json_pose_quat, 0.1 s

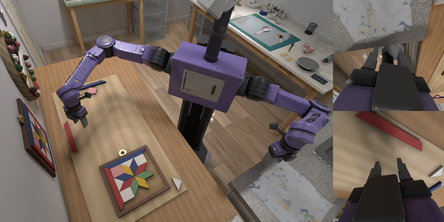R 443 -521 81, 1 0 -100, -5 -100 0, 47. L 330 390 187, 0 0 -100, 53 -85 0, 55. Base. Camera 863 53 934, -61 -18 -77, -36 93 7
{"right": {"position": [0.443, -0.521, 0.081], "rotation": [0.001, -1.000, 0.024, -0.006], "gripper": 0.047}, "left": {"position": [0.330, 0.390, 0.187], "rotation": [0.001, 0.962, 0.274, 0.000], "gripper": 0.055}, "base": [0.000, 0.000, 0.000]}

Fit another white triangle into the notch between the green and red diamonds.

{"right": {"position": [0.402, -0.582, 0.078], "rotation": [0.000, -0.993, 0.115, 0.001]}, "left": {"rotation": [0.000, 0.962, 0.274, 0.000]}}
